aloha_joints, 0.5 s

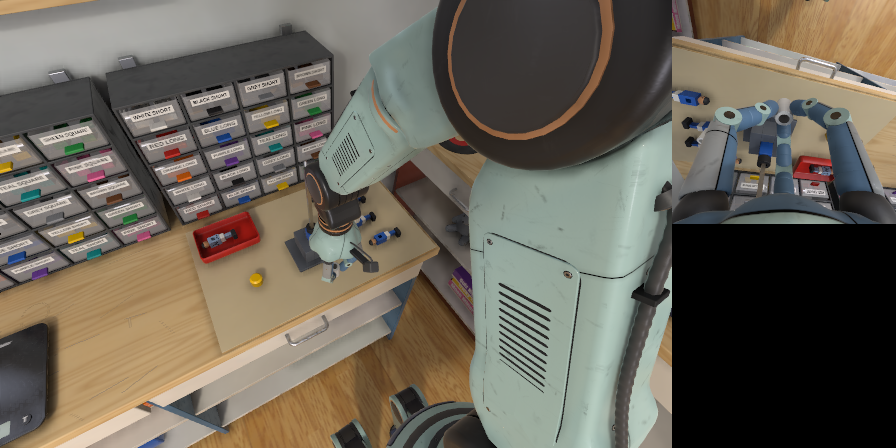R joints -2 10 128 0 32 -72, 348 16 112, 1 1 -100, 27 96 1, 16, tips 0 -16 146, 14 8 146, -13 8 147. Torso joints 232. Base. Head -28 52. Camera 42 175 693, 55 -29 -78, -47 -88 0
[-0.038, 0.174, 2.233, 0.004, 0.552, -1.262, 0.11, 0.000, -0.016, 0.146, 0.014, 0.008, 0.146, -0.013, 0.008, 0.147, 0.232, 0.000, 0.000, 0.000, -0.486, 0.901]

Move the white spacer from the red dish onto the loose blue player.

[0.261, 0.239, 2.130, 0.084, 0.601, -1.622, 0.00, 0.000, -0.009, 0.143, 0.005, 0.003, 0.142, -0.003, 0.002, 0.141, 0.232, 0.000, 0.000, 0.000, -0.486, 0.901]
